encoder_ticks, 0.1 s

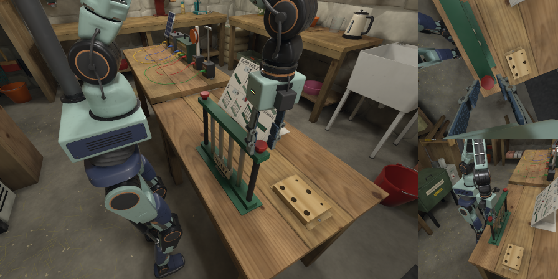R joints 15 27 -39 110 21 51 34, 337 -326 290, 0 0 -100, 99 -16 0, 48. Torso joints 444. Base. Camera 52 -593 621, 34 68 -65, 89 -46 -1
2219,2350,1604,3303,2292,2624,2440,48,444,0,0,2048

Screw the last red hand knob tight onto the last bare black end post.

2275,2333,1677,3302,2247,2614,2177,48,444,0,0,2048
